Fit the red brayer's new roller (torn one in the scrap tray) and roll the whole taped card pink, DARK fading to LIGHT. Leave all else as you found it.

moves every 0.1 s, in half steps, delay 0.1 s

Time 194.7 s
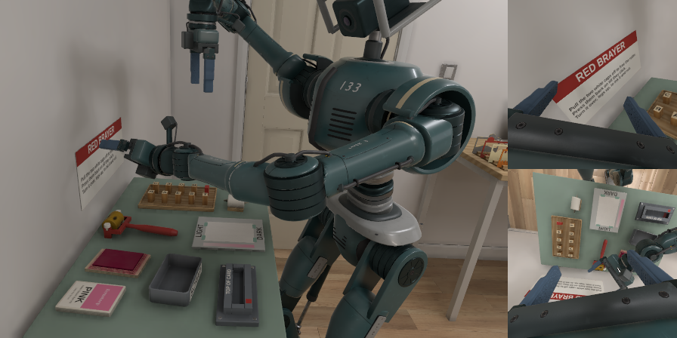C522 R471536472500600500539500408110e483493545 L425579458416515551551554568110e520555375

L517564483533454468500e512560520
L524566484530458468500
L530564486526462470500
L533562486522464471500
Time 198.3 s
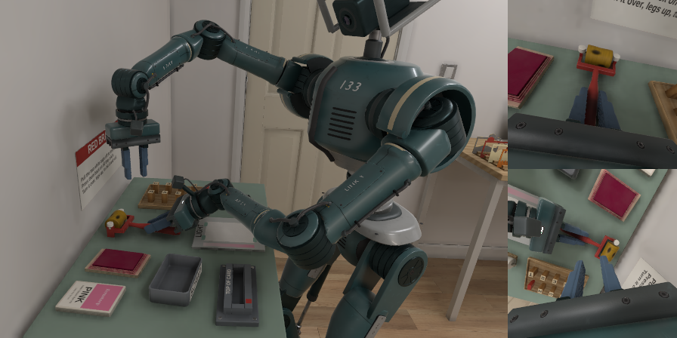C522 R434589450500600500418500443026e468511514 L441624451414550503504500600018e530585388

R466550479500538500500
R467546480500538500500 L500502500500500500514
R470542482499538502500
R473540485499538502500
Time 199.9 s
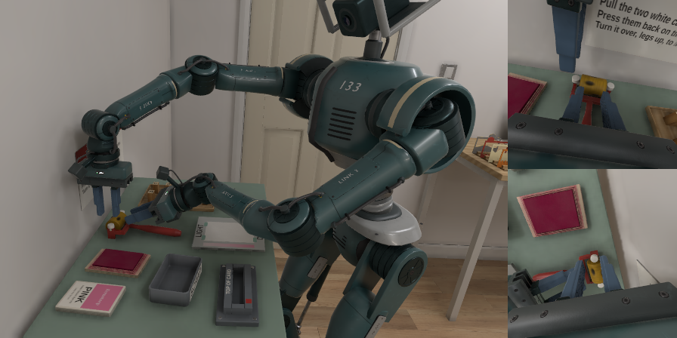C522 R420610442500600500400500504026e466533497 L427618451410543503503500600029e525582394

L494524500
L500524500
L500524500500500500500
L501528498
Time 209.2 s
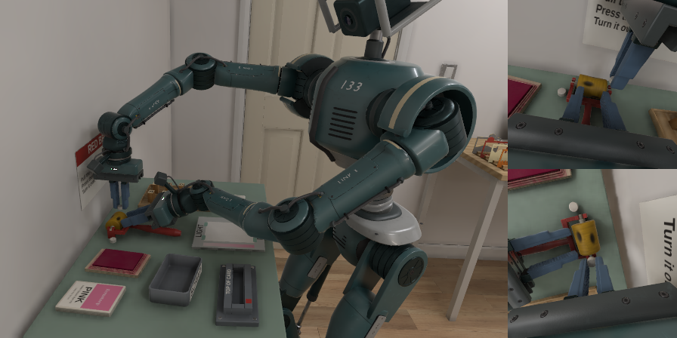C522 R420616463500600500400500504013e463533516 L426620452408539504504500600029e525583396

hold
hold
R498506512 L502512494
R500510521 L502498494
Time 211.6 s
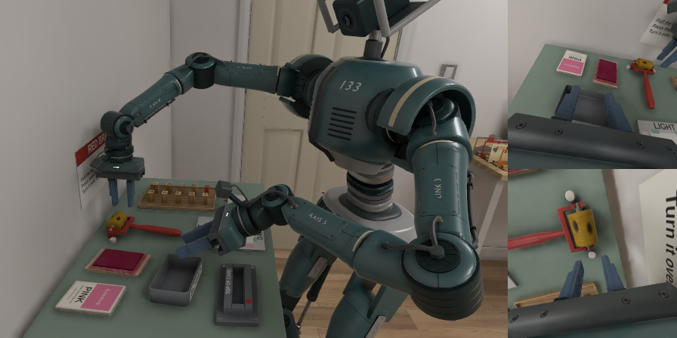C522 R420615466500600500400500504035e463533521 L473603402413550504504500600042e565568344

R498500435 L552488405
R499506449 L551488409500498500500
R498504472 L543488429
L531492448
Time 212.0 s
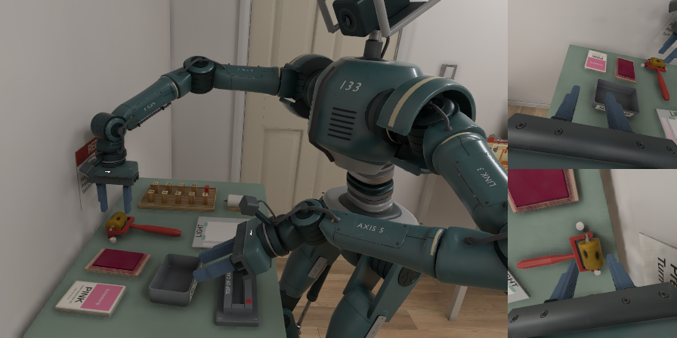C522 R420614454501600500400501503049e464534510 L484601383414550503504501600042e587556337

L515496470
hold
hold
R500500500
hold
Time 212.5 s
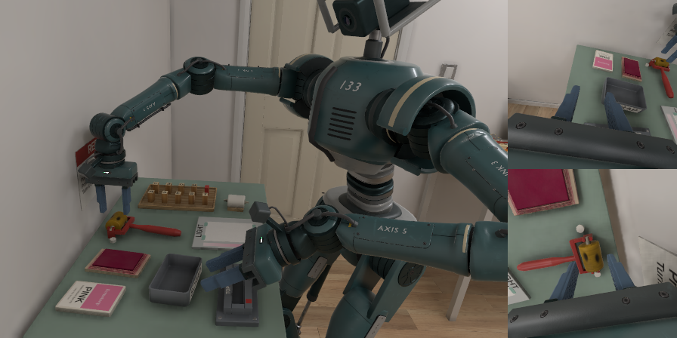C522 R420614453500600500400500503049e464535508 L487600378414550503504501600042e595551337

hold
R502498501
hold
hold
hold
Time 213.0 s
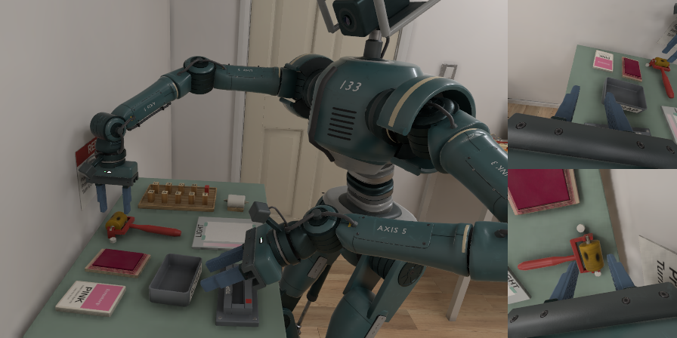C522 R420614453500600500400500503049e464534509 L487600378414550503504501600042e595552337

R501510498500502500500
R501522498
R501532498e504510493
R500534500499500502500
R500526500
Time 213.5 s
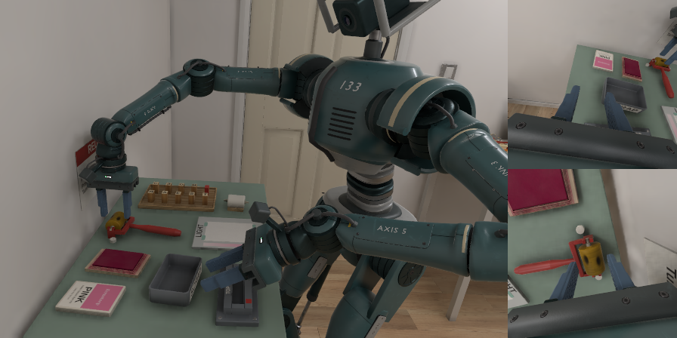C522 R420618453500600500400500504049e464536508 L487600378414550503504501600042e595552337

R500516500
hold
hold
R500500500500500500485
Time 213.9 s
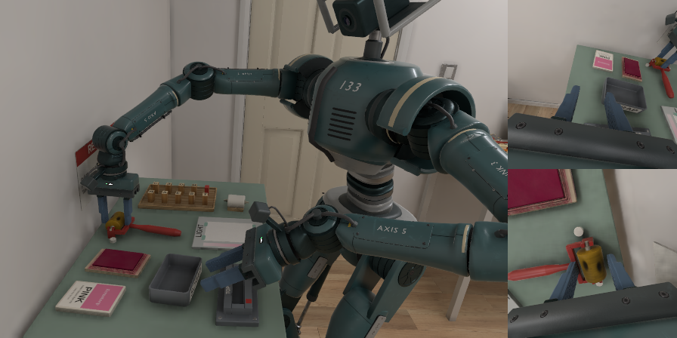C522 R420622453500600500400500504049e464538507 L487600378414550503504501600042e595552337

hold
hold
R500500500500500500493
hold
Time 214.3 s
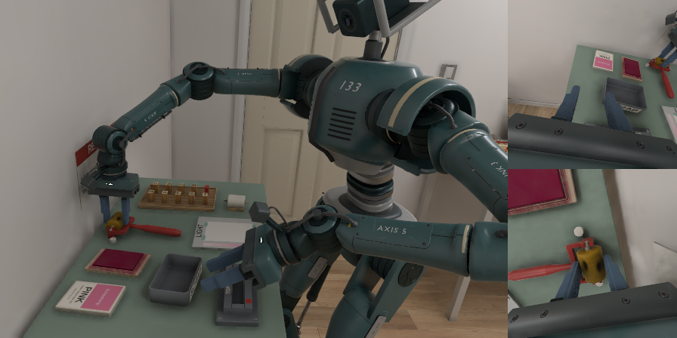C522 R420622453500600500400500504037e464538507 L487600378414550503504501600042e595552337

R498488499
R498474499
R501456498
R508448494
R526458472
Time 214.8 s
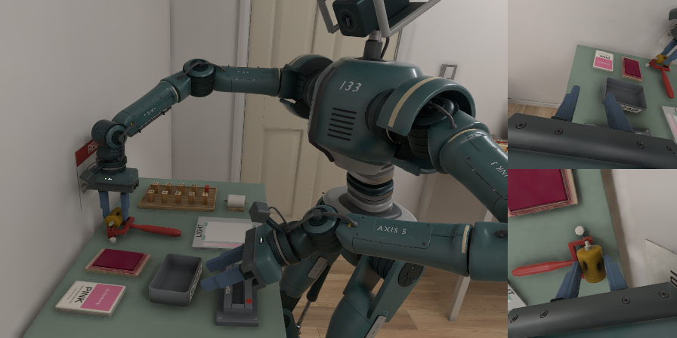C522 R420617453500600500400500504037e464535508 L487600378414550503504501600042e595552337

R547478454500502500500
R563492438
R567498431500502500500
R572500428
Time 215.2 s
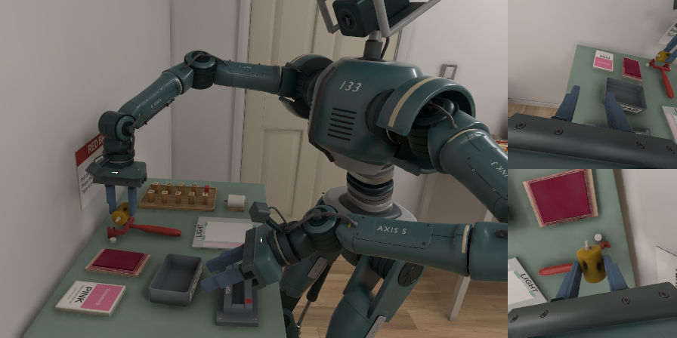C522 R429611444499600500400499505037e465530505 L487600378414550503504501600042e595552337

R572500428500502500500
R571500429e516490445
R571500429498502499500
R570498428498504499500
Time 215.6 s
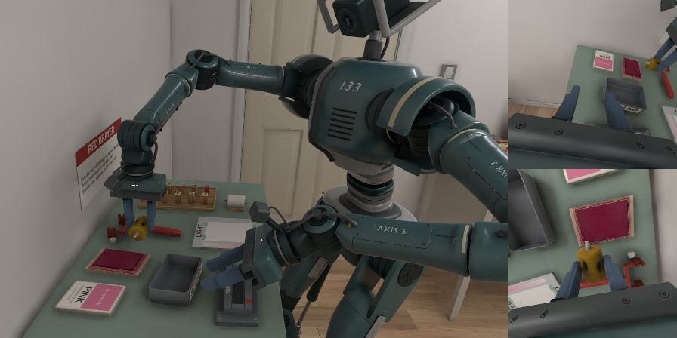C522 R444611429499600500400499506037e467529495 L487600378414550503504501600042e595552337

R570500428
R571500429500502500500
R568500432500502500500
R557498443
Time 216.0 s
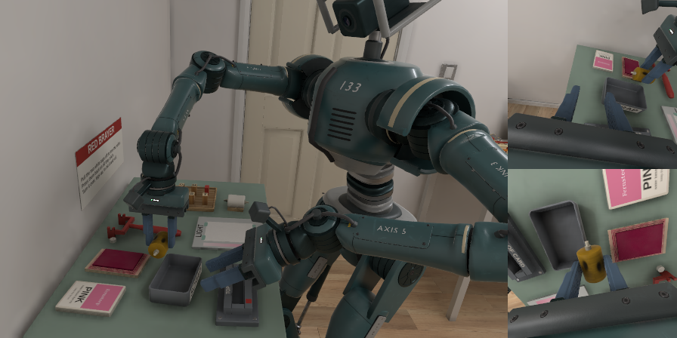C522 R459611414500600500400500508037e472529483 L487600378414550503504501600042e595552337

R539500460
R521500478
hold
hold
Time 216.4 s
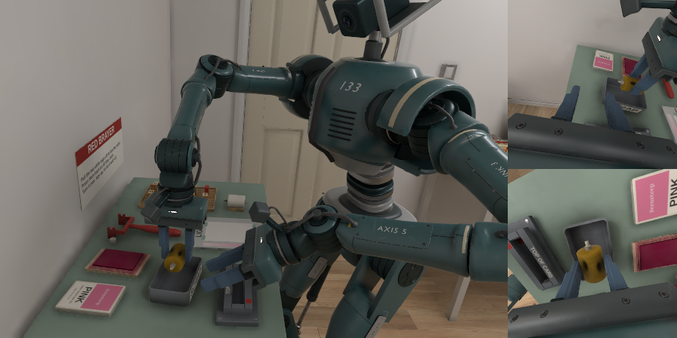C522 R468611405500600500400500509037e477530475 L487600378414550503504501600042e595552337

hold
R499512502
R499528502
R497544500500502500500
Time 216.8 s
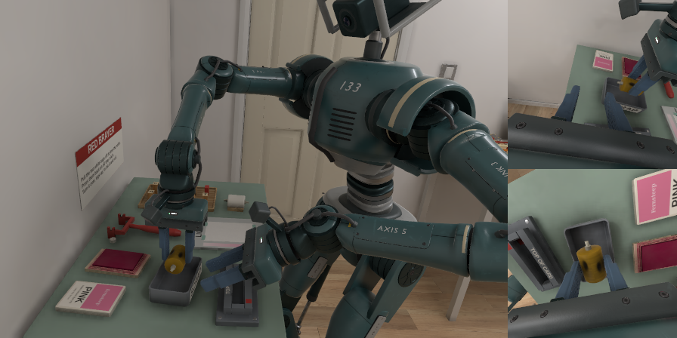C522 R468613405500600500400500509037e477531475 L487600378414550503504501600042e595552337

R497550500
R499540502
R500524500
hold
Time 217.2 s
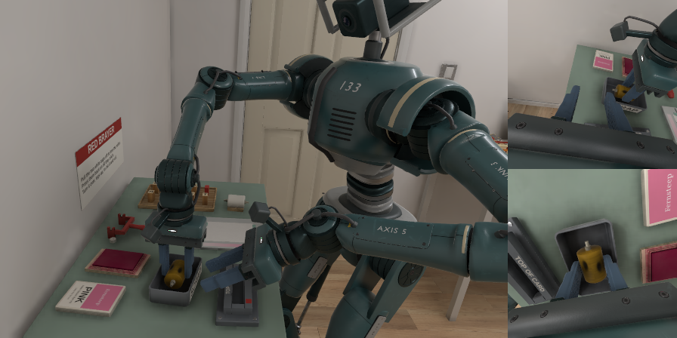C522 R468621405500600500401500510037e477537473 L487600378414550503504501600042e595552337

R500504500500500500510
R500500500500500500507
hold
hold
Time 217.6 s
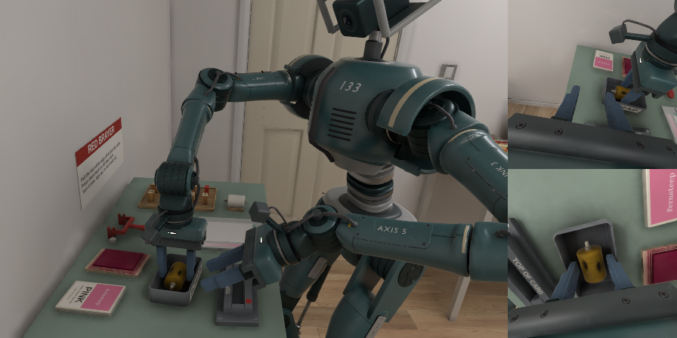C522 R468622405500600500401500510044e478538473 L487600378414550503504501600042e595552337

R500496500
R500482500
R500466503501498498508
R504452511501494498500
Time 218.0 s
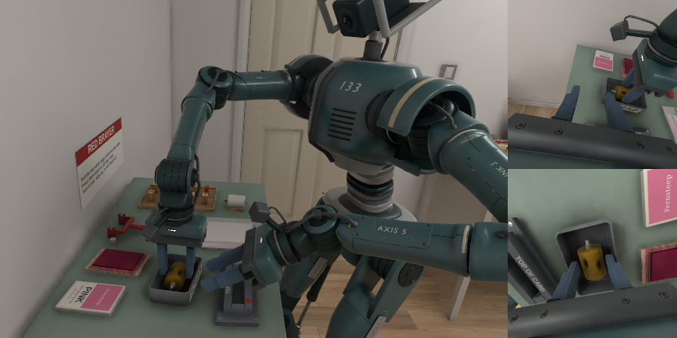C522 R468619405500600500400500509047e477535474 L487600378414550503504501600042e595552337

R508452525503488497500
R514468546504478495500e480464538
R519490561505468494500e479470543
R521500571505464494500
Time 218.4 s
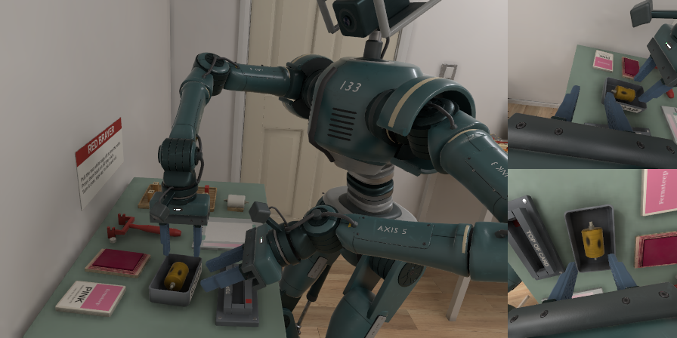C522 R470612412502600502400502497052e474529479 L487600378414550503504501600042e595552337

R523502572506464492500
R523502572506464492500
R523502572506464492500
R523500572506464492500
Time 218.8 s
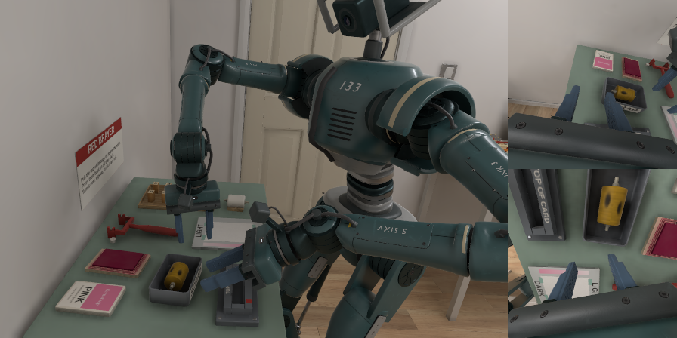C522 R475612427506600507405508471052e470525489 L487600378414550503504501600042e595552337

R521500571506464492500
R521500571506464492500
R523502572506464492500
R523502572506464492500
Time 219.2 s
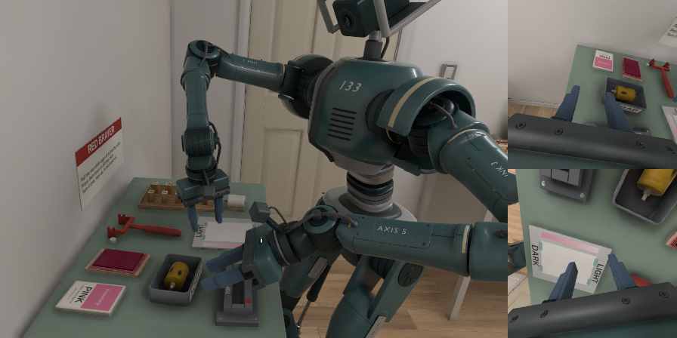C522 R480612443508599513416514447052e467523499 L487600378414550503504501600042e595552337

R520502572506466492500
R520500572505464494500
R521500571505464494500e499486538
R521500571506464492500
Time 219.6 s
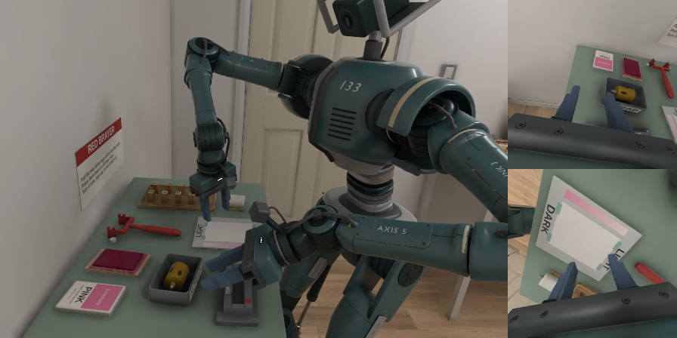C522 R484613458508598520434520428052e465522509 L487600378414550503504501600042e595552337

R521500571506464492500
R520502572506464492500
R520502572506464492500
R520500572506466492500
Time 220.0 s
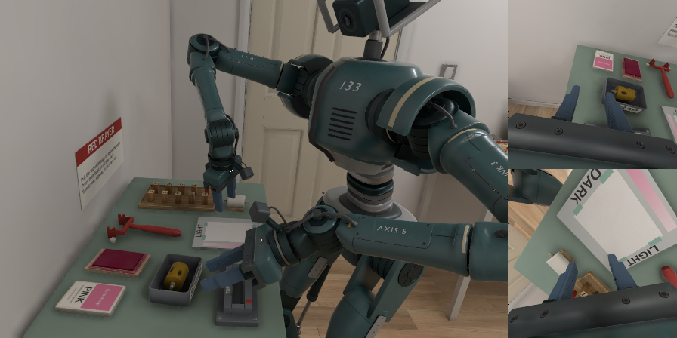C522 R488613473507596526457526414052e465520518 L487600378414550503504501600042e595552337

R521500571505466494500e502514549
R520500569505464494500e502524559
R518500568505464494500e505532559
R514500557507472495500e505524546
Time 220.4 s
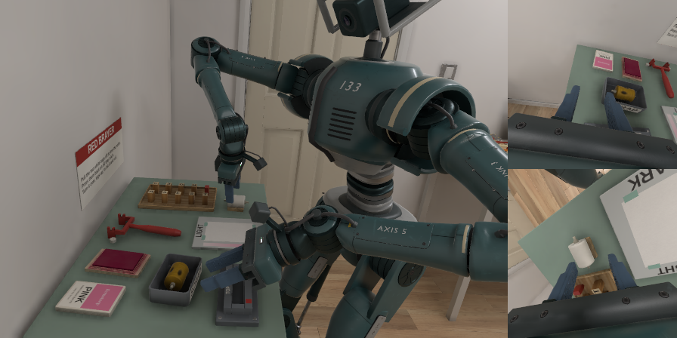C522 R493613488504595531482531407052e466522529 L487600378414550503504501600042e595552337

R512502539505480497500e504522532
R506502521503490497500
R502500507
R500498500500500500500
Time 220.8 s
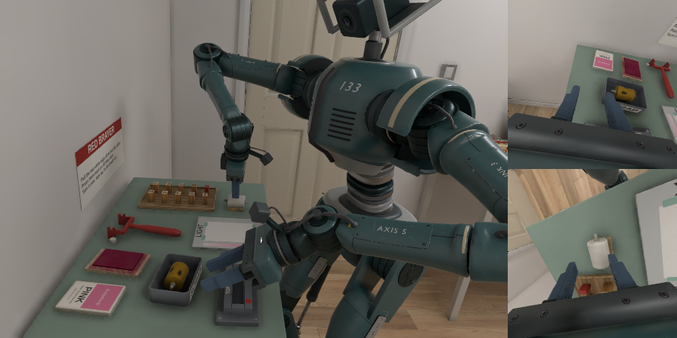C522 R494613496502594534495534406052e467527537 L487600378414550503504501600042e595552337

hold
R500500500
hold
R500506497
R501514490
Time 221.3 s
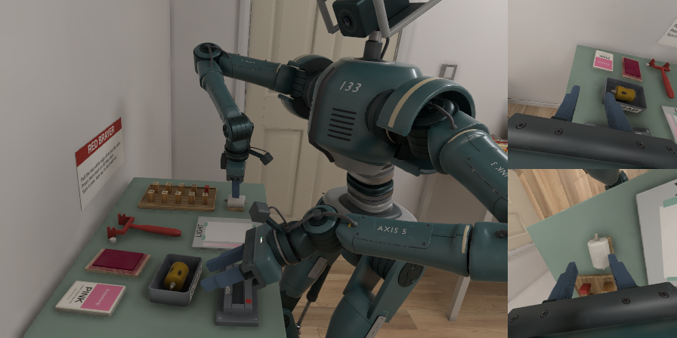C522 R495613496502594534495534406052e467527538 L487600378414550503504501600042e595552337

R501528490
R501540496
R500540503e497538497
R500530506e499536510
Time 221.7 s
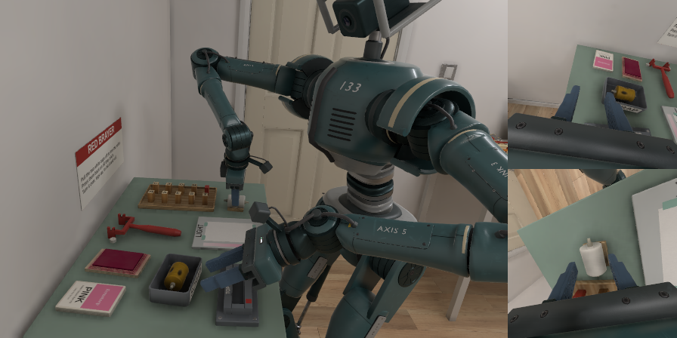C522 R495621495502594534495534406052e465532534 L487600378414550503504501600042e595552337

R500516506e502526510
R500506503
hold
hold
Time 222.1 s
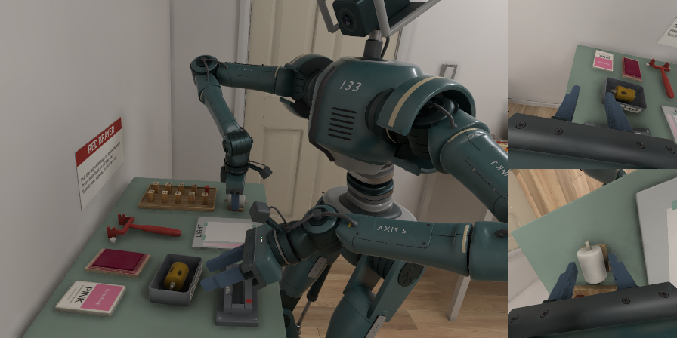C522 R495623495502594534495534406052e465536536 L487600378414550503504501600042e595552337

R500500500500500500481
hold
hold
hold
hold
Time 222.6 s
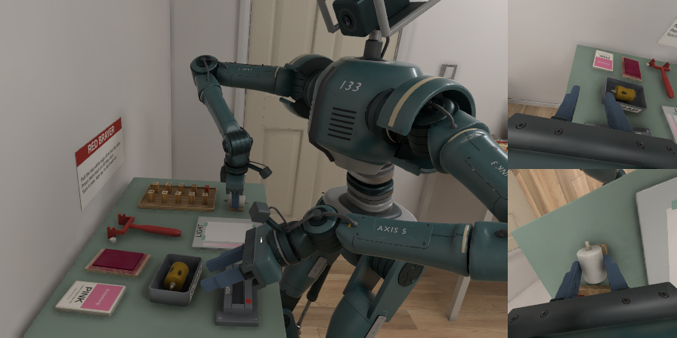C522 R495623495502594534495534406037e465536536 L487600378414550503504501600042e595552337

hold
R500496500500500500494
R500484500
R500468500
R494454498500502500500
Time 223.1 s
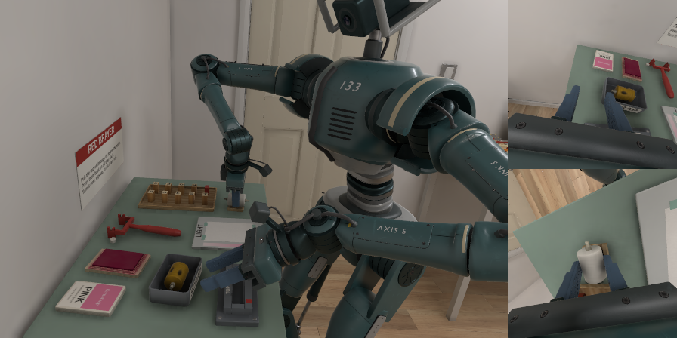C522 R495621495502594534495534406037e466535536 L487600378414550503504501600042e595552337

R490446494500506503500
R472460484497518503500
R454480474496528505500
R441496468495534506500
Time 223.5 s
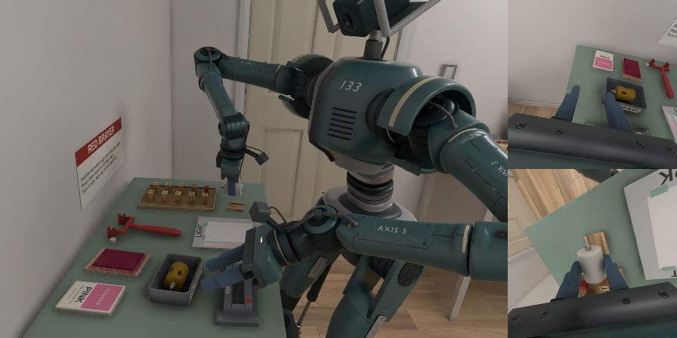C522 R491612493504594533486533407037e467529539 L487600378414550503504501600042e595552337

R438500465494536508500
R438500465494538508500
R436500464494538508500e498496487
R436500464494538508500
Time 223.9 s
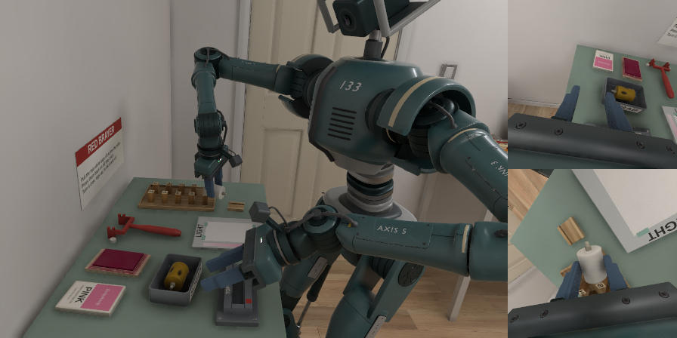C522 R477611485507596527459527413037e467530540 L487600378414550503504501600042e595552337

R436500464495538509500
R438500465495538509500
R436500464494536508500
R436500464494536508500
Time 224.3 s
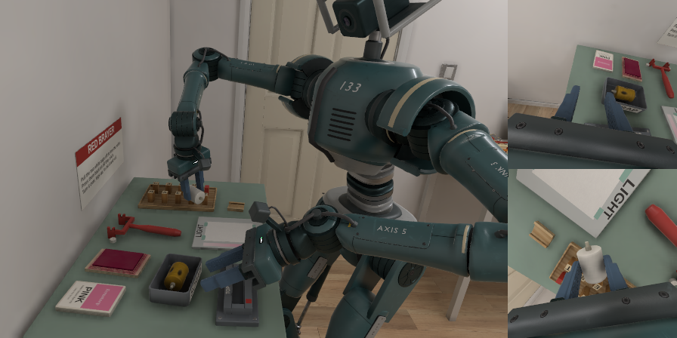C522 R462611477509598520433520429037e466530535 L487600378414550503504501600042e595552337

R436500464492538509500
R436500464492538509500
R438500465494536508500
R436500464494536508500e495500466
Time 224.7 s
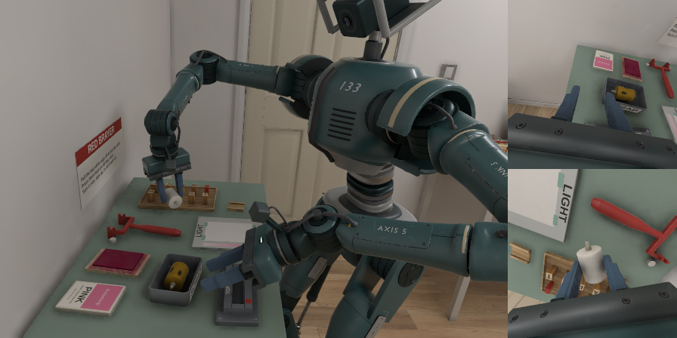C522 R450611470508599513416514447037e465532531 L487600378414550503504501600042e595552337

R436500464494538508500
R435498465494538508500
R435500465494538508500
R435500465494538508500
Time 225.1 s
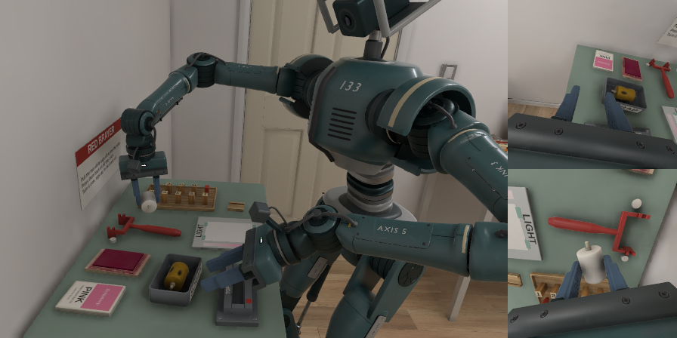C522 R436611462506600507404507472037e464533524 L487600378414550503504501600042e595552337

R436500464495536509500
R439504466495534509500
R448510471494530508500
R466516481496520505500
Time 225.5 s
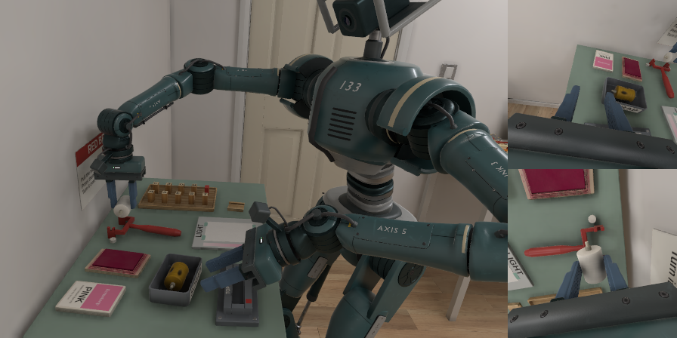C522 R423612455502600502400502498037e463536515 L487600378414550503504501600042e595552337

R485520493
R496514499499502502500
hold
hold
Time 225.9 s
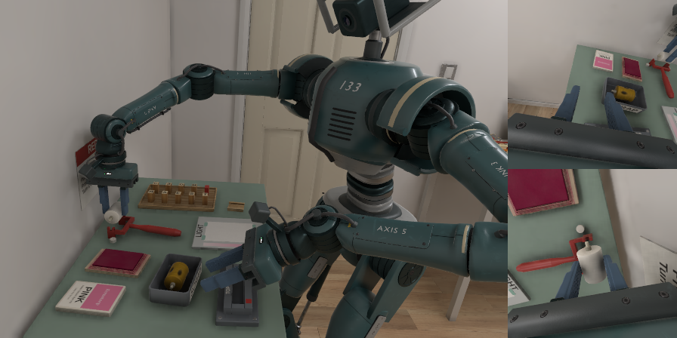C522 R420615454500600500400500504037e464539511 L487600378414550503504501600042e595552337

hold
R501512498507498501500 L490502518
R501522498516498500500 L478504541
R501524498518500500500 L463506565
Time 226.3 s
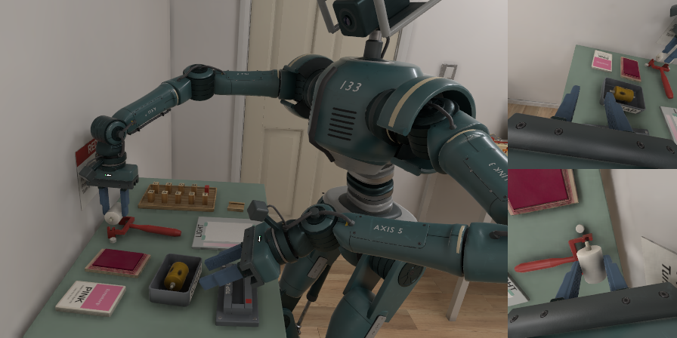C522 R420617453500600503400500504037e464540510 L486600380414550503504501600042e593552337

R500516500517500499500 L455506580
R500508497511500499500 L450506589
R501504493503500500500 L450506592
R500504494493500502500 L450506592
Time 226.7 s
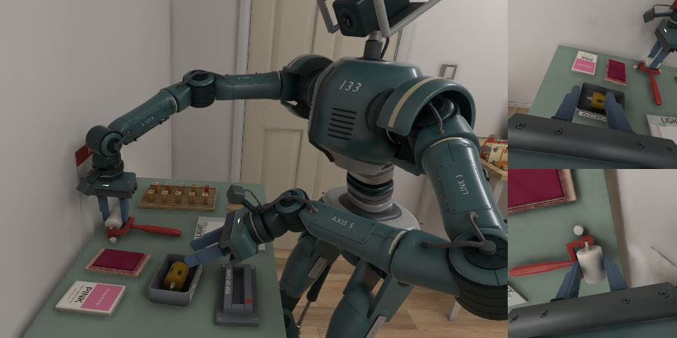C522 R420620453500599513400500504037e465542501 L476601397414550503503500600042e576563340

R500506500486500501500 L450506592
R500508503482500500500 L449504591
R502508501482500500500 L449504591500502500500
R500504500487500500500 L450506589
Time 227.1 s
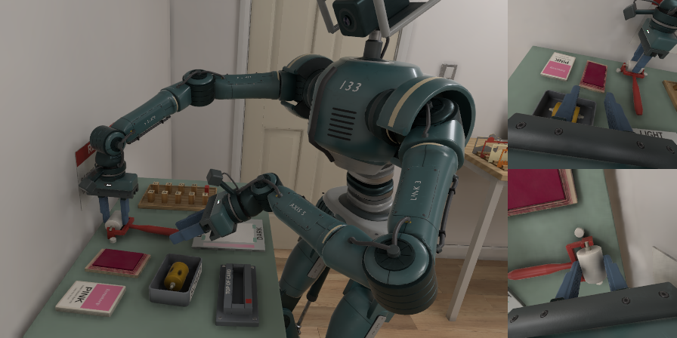C522 R420621453500600503400500503037e464543506 L464603416413550503503500600042e555573350

R500502500496500499511 L450506589
L450506589
R500500500500500500500 L452506590
L453508589
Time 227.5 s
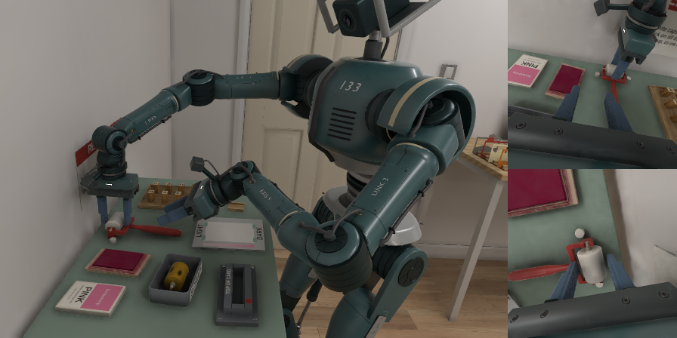C522 R420622453500600500400500503048e464543509 L453604435414550503504500600042e538578366

L454512582
L468518556
R500498500 L484524531
R500484500 L495518512
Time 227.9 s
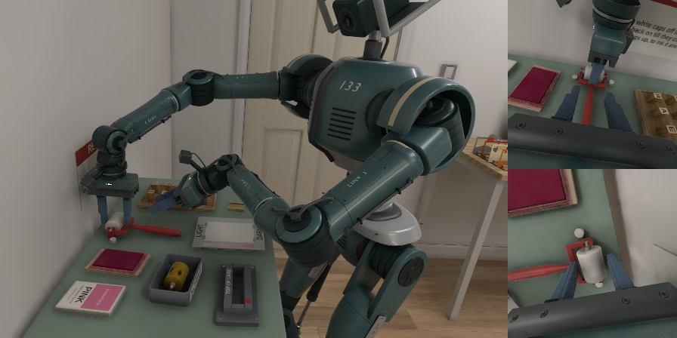C522 R420622453500600499400500504048e464543509 L445607450414550503504500600042e528580382

R500470503500500500478
R501462514
R502462531
R501476554
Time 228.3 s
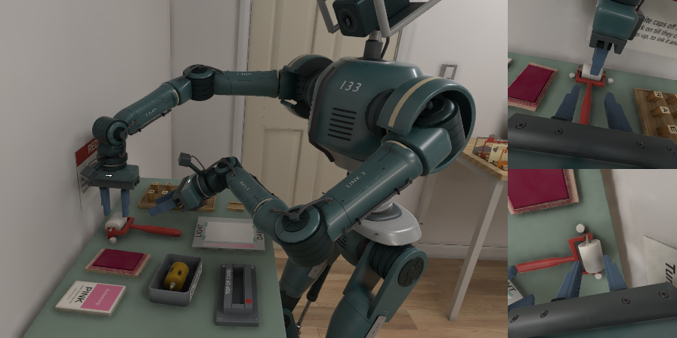C522 R420615455500600499400500504031e464540512 L445609451414550503504500600042e528581384

R501498569503500500500
R500522558
R503538534
R503544515
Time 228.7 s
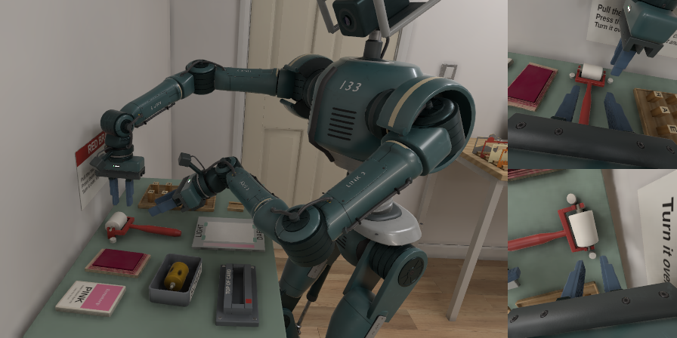C522 R421617467500600500400500504026e463539524 L445609451414550504504500600042e528581384

R500536503
R500520500
hold
hold
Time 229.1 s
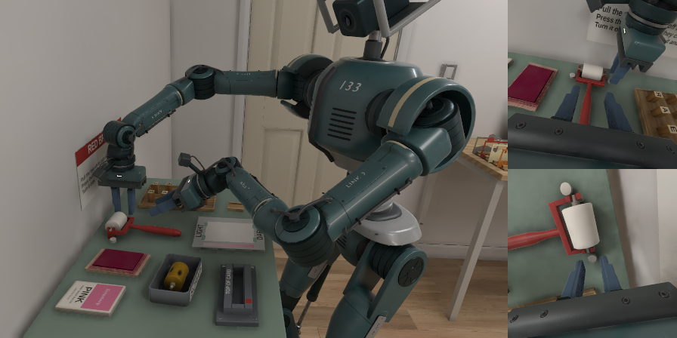C522 R421622468500600500400500503026e464541523 L445609451414550504504500600042e528581384

hold
R500504500 L496514499
R499510502 L491528498499498502500
R499518502498498499500 L487544500
R500520503e501504498 L484552500500498500500
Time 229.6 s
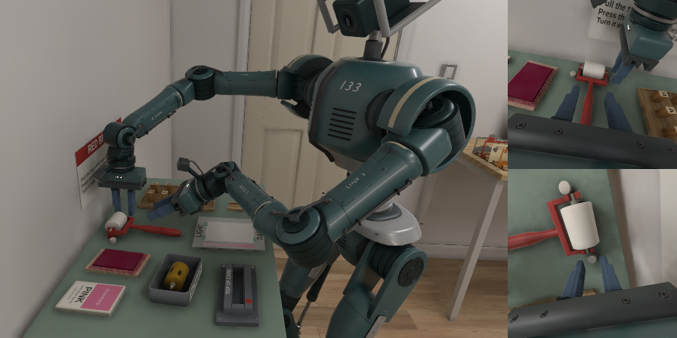C522 R421624468500600500400500503026e464542523 L443613450413550503503500600042e528582384

R502516501 L487552500
R500510500 L492544501
L496530499
L500518500
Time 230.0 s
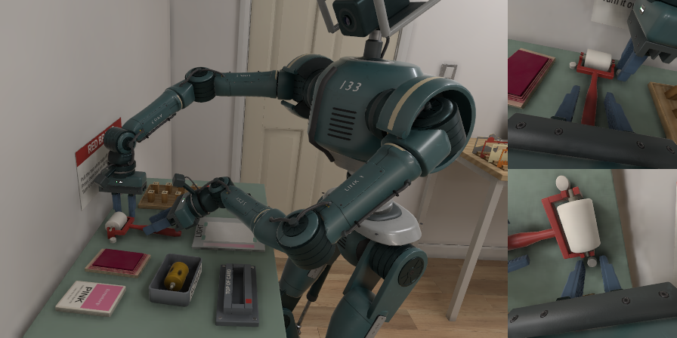C522 R421627468500600500400500503026e464543522 L441623450413550502502500600042e530585388

hold
L500502500
hold
R500500500500500500474 L500500500499500502460
L500500500499500502460
